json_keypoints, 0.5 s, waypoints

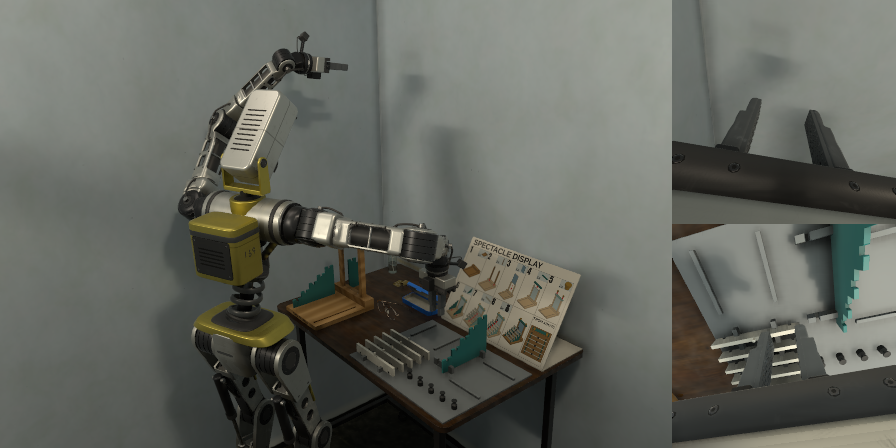R 327 -451 158, 0 0 -100, -39 -92 0, 24. L 539 -8 848, 90 -39 -17, -40 -92 0, 48. Base. Camera -1162 -1115 1018, 78 53 -33, 55 -84 -6
{"right": {"points": [326.0, -451.2, 277.7, 335.2, -430.3, 157.8, 317.9, -471.3, 157.6]}, "left": {"points": [430.0, 38.7, 868.9, 525.1, -39.4, 848.2, 552.1, 23.3, 848.1]}, "base": [0.0, 0.0, 0.000]}

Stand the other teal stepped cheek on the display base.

{"right": {"points": [326.2, -550.5, 264.8, 335.7, -530.6, 144.8, 318.4, -571.6, 144.9]}, "left": {"points": [429.9, 38.7, 869.0, 525.0, -39.4, 848.2, 551.9, 23.4, 848.2]}, "base": [-0.4, 0.0, -0.001]}
